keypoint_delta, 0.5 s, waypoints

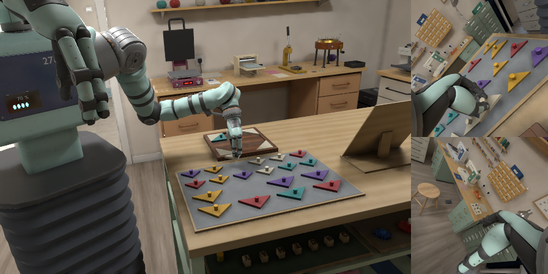R -137 80 310, -1 100 0, 64 1 -77, 81, tips 13 -10 103, 18 89 104, 3 90 105. L 72 460 949, 1 100 1, -25 -1 97, 4, tips 13 -30 104, 20 -47 106, 6 -47 106. Base. Camera 522, -2 39 92, 100 6 0

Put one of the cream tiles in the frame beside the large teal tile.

R499500500 L478494573490500490508500511t500494499i499504499m500502499 B500500500
